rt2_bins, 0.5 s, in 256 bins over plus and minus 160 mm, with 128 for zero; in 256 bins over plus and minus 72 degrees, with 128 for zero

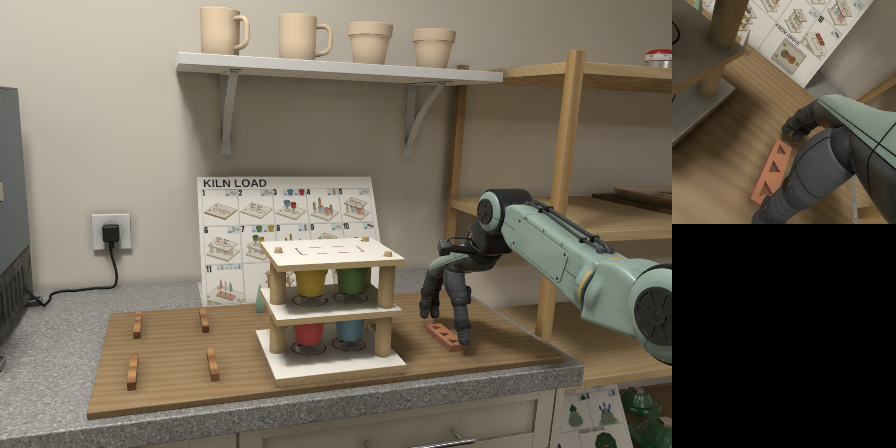R 387 -493 49, 0 1 -100, 50 -86 -1, 111, tips 19 -9 149, 31 121 150, 8 121 150, -14 48 80. Base. Camera 382 491 426, 21 -96 -20, -97 -22 4

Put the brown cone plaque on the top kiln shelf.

0 128 127 116 127 127 128 9 128 128 128 128 128 128 128 128 128 128 128 128 128 128 128
